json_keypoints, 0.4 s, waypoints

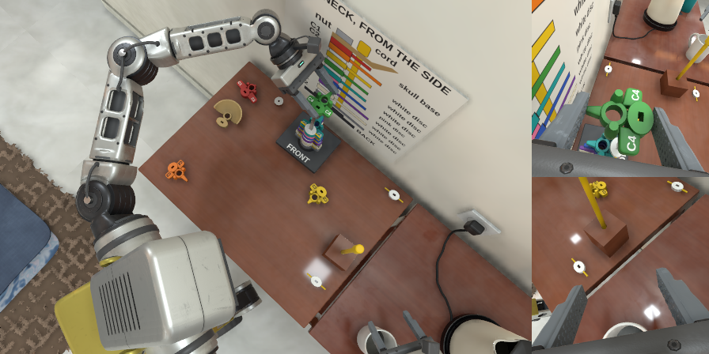R 442 -316 188, 18 66 -73, 96 -27 0, 74. L 569 184 291, 26 -78 -57, -95 -32 0, 65. Base. Camera 263 -67 1117, 12 19 -97, 86 -52 0
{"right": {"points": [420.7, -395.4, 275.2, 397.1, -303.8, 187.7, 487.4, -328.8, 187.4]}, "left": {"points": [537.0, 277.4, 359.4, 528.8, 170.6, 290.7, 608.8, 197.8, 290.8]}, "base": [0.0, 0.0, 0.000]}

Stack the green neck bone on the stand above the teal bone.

{"right": {"points": [420.6, -395.4, 274.9, 396.9, -303.9, 187.4, 487.3, -328.9, 187.0]}, "left": {"points": [537.1, 277.4, 307.9, 531.8, 171.6, 239.3, 605.8, 196.8, 239.4]}}
